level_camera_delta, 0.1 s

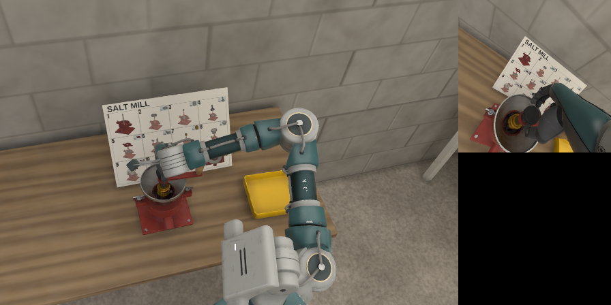R -84 1143 770, -1 100 0, -21 0 98, 46, tips 15 17 124, 24 78 126, 6 78 126, -10 40 66, -21 39 60. Base. Camera 2153, 8 80 60, 100 -10 0

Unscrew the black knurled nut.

R500500500499558499493t500504500i500495500m500495500r500500500l500500500 B500500500
